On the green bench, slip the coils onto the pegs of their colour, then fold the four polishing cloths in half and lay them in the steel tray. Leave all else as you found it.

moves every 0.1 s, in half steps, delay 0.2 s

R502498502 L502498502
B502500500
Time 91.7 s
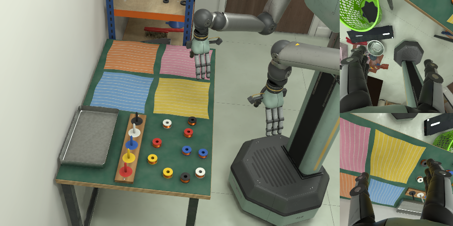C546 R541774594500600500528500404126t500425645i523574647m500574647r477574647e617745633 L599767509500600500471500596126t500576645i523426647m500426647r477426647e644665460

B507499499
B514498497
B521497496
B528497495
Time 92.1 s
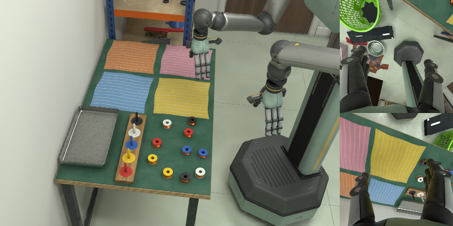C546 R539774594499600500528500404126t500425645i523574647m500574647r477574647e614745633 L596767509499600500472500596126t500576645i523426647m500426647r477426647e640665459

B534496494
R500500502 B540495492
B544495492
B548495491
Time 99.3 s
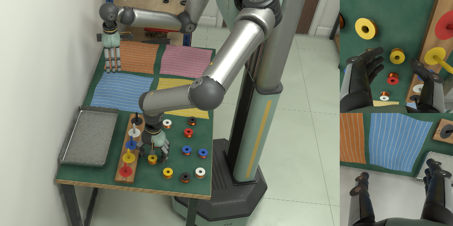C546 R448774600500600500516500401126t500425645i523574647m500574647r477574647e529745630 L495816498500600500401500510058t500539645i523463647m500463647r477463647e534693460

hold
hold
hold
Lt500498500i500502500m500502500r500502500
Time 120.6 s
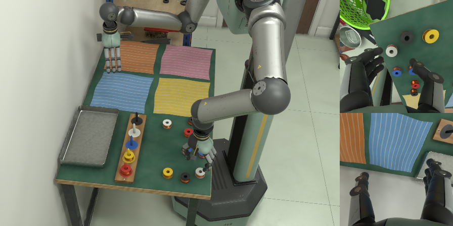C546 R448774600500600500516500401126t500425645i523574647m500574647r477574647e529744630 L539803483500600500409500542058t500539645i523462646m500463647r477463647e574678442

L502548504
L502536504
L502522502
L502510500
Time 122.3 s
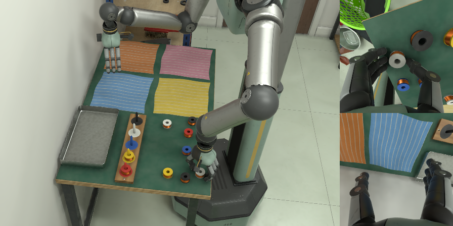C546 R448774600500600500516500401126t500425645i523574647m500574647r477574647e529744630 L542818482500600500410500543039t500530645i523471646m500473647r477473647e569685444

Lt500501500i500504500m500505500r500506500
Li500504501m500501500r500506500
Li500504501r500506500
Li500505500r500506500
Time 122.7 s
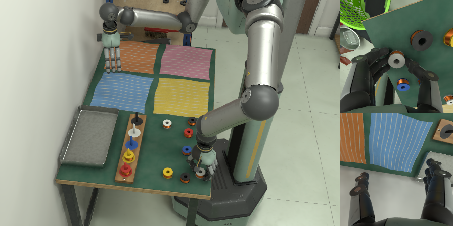C546 R448774600500600500516500401126t500425645i523574647m500574647r477574647e529744630 L542818482500600500410500543034t500528645i523476646m500476647r477480647e569685444

Li500506500r500506500
Li500506500r500506500
Li500505500r500506500
Li500506500r500506500
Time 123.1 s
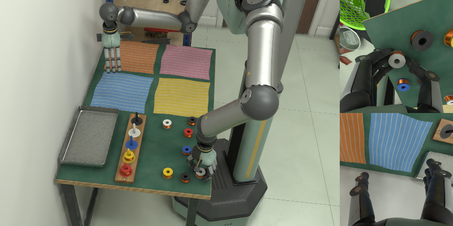C546 R448774600500600500516500401126t500425645i523574647m500574647r477574647e529744630 L542818482500600500410500543035t500529645i523482647m500476647r477487647e569685444

Li500506500r500506500
Li500506500
Li500506499
Li500507499
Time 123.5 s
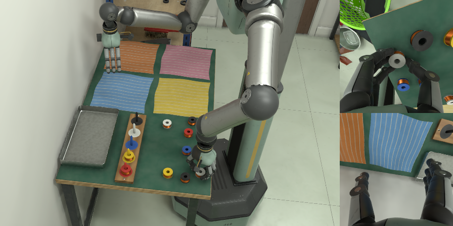C546 R448774600500600500516500401126t500425645i523574647m500574647r477574647e529744630 L542818482500600500410500543035t500529645i523487647m500476647r477493647e569685444

Li500504499
Lt500494499m500504499r500504499
Lt500489497i500504497m500506498r500506497
Lt500486496i500506497m500507498r500507496
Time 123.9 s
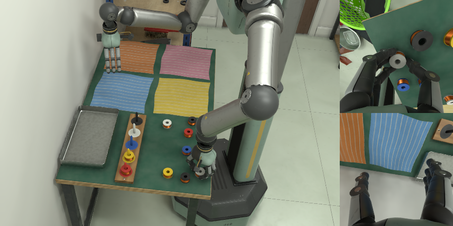C546 R448774600500600500516500401126t500425645i523574647m500574647r477574647e529744630 L542818482500600500410500543036t500530645i523492647m500476647r477495647e569685444

Lt500489497r500505497
Lt500492498i500504498r500503499
Li500504499r500502500
hold
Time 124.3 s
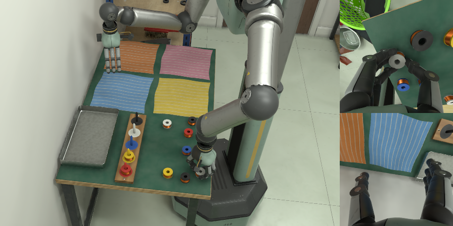C546 R448774600500600500516500401126t500425645i523574647m500574647r477574647e529744630 L542818483500600500410500543031t500527644i523492646m500478646r477498645e569685444

hold
L502488502
L500474502
L500456502
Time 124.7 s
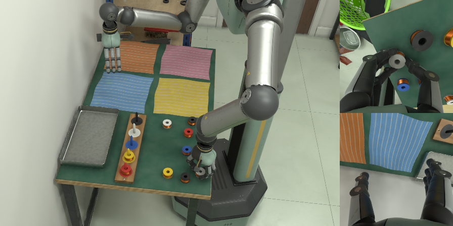C546 R448774600500600500516500401126t500425645i523574647m500574647r477574647e529744630 L542818483500600500410500543032t500527644i523492646m500478647r477498646e569685444

L498440504
L487428513t500491498i500505498m500507498r500503499
L473426524t500489497m500508498r500504498
L454444537498494500500t500488497i500506498
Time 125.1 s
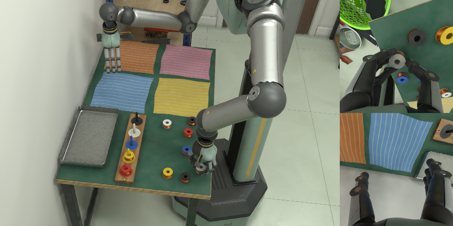C546 R448774600500600500516500401126t500425645i523574647m500574647r477574647e529744630 L542808483500600500410500543032t500527644i523492646m500478647r477498646e575679442

L437464548498488498500
L427484555500486498500m500509498
L423496555500488500500i500506497
L428502557500490500500
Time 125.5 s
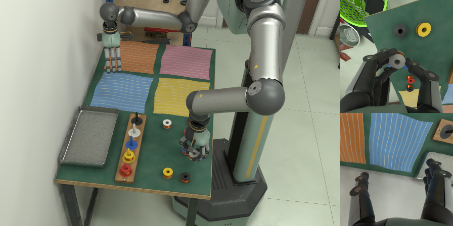C546 R448774600500600500516500401126t500425645i523574647m500574647r477574647e528744630 L530797492500600500407500538031t500527644i523493647m500478647r477498646e563681444

L428500557500490500500e406518536
L429500555498488500500
L430500557498488500500
L428500557500490500500
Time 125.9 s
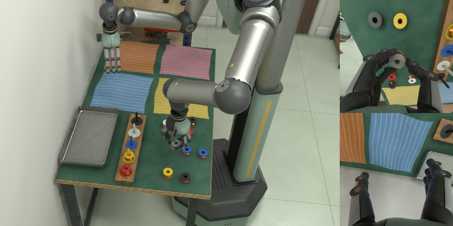C546 R448774600500600500516500401126t500425645i523574647m500574647r477574647e529745630 L515797502500600500405500531031t500527644i523493646m500478647r477498646e548685449

L427500555500490500500
L428500557500488502500
L428500557500488502500
L429500555500490500500
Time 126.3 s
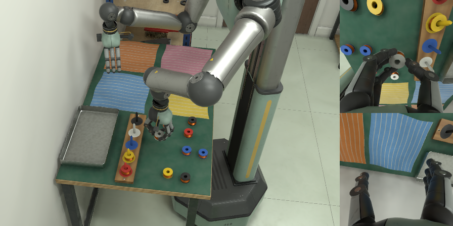C546 R448774600500600500516500401126t500425645i523574647m500574647r477574647e529745630 L497798516500600500402500521031t500527644i523493646m500478647r477498646e528689463

L431500553500490500500
L441500546498492500500
L454500537498494502500
L468498528500494502500
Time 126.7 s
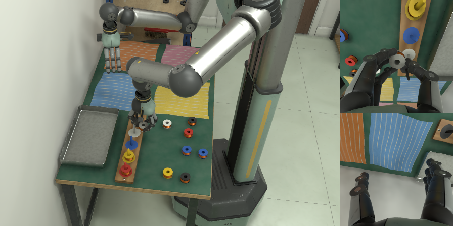C546 R448774600500600500516500401126t500425645i523574647m500574647r477574647e529745630 L483798526500600500401500514031t500527644i523493646m500478647r477498646e518692472

L483498515
L492498507
hold
hold
